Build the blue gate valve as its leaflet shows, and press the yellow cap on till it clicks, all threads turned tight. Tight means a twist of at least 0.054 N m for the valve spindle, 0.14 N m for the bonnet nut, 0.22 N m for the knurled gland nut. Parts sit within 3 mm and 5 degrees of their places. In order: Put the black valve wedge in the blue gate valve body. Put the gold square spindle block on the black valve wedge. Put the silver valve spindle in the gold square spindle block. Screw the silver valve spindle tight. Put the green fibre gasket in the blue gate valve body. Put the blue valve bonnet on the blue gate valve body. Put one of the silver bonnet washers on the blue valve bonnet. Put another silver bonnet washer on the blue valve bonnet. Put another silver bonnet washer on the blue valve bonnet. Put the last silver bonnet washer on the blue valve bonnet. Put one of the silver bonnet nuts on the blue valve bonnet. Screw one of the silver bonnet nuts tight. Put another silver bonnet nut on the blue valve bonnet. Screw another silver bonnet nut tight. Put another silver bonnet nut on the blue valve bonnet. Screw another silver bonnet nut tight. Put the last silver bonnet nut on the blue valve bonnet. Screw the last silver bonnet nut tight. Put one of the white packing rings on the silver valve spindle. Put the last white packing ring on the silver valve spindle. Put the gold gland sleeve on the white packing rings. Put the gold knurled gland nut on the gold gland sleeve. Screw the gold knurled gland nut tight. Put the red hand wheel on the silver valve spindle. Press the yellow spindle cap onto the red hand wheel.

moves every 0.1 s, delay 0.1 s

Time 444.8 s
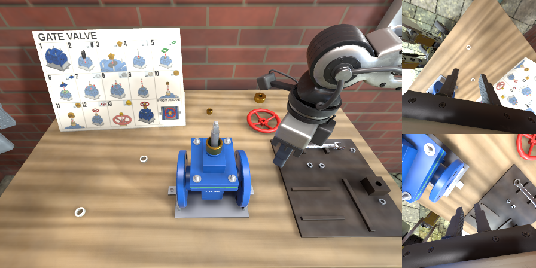C549 R546587309500600500553500585023e611520285 L431555295500600500449500586043e377511249 E500549

R547525523501454500500
R547526523501456500500e515509480
R547526523500459499500
R543528521501465499500
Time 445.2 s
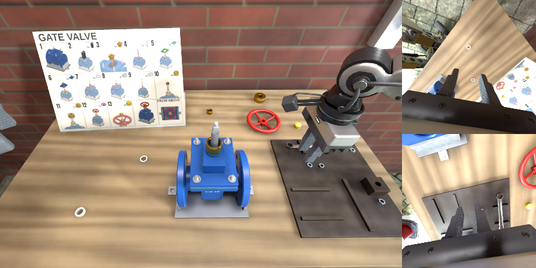C549 R567598319499600500491500600023e620527275 L431555295500600500449500586043e376511249 E500549

R536530517501473500500
R524527511500484500500
R511520506500493500500
R503511503
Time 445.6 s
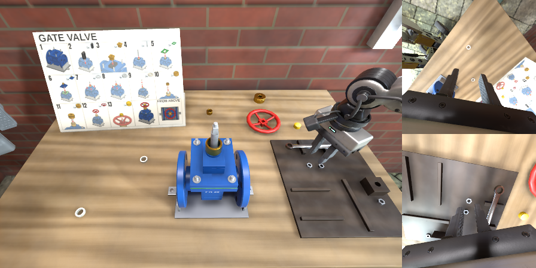C549 R580610326500600499459500591023e622531272 L431555295500600500449500586043e376511249 E500549

hold
hold
hold
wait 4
R500504499
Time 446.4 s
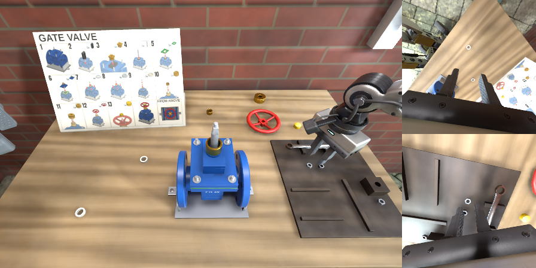C549 R580612326500600500458500591023e621532272 L431555295500600500449500586043e376511249 E500549

R500509499
R500514499
R500515499500499500500
R500512499
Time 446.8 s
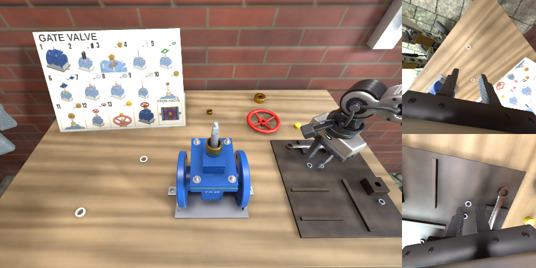C549 R580616326500600500458500591023e621533273 L431555295500600500449500586043e376511249 E500549

R500510500
R500507500
R500504500
hold
